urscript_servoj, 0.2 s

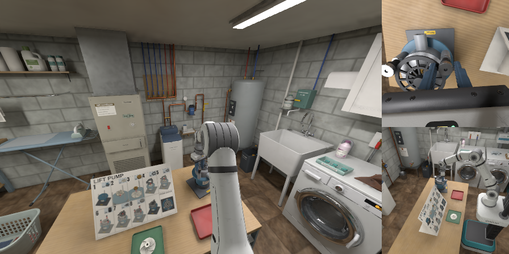R joints 14 32 90 0 58 149, 620 -141 211, 0 0 -100, -29 96 0, 34. Torso joints 592. Base. Camera 12 121 780, 87 -29 -39, -32 -95 0
servoj([0.2471, 0.5600, 1.5771, 0.0016, 1.0043, 2.5984])
rq_move(177)
set_torso([0.592])
set_base([0.000, 0.000, 0.0000])

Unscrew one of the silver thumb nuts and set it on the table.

servoj([0.2473, 0.5599, 1.5754, 0.0016, 1.0061, 2.9036])
rq_move(255)
set_base([0.000, 0.000, -0.0007])
